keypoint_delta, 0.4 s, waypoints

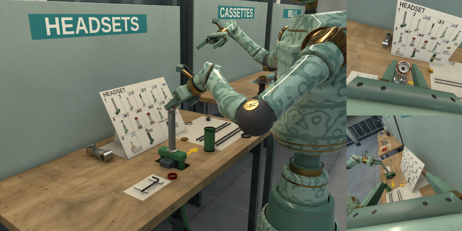R 172 137 1596, -68 40 -61, -63 10 77, 110. L -9 307 1093, -62 62 47, 61 0 79, 40. Base. Camera 1349, 0 30 95, 100 1 0

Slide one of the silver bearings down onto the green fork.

R500500500 L501597500493501491505500507 B500500500
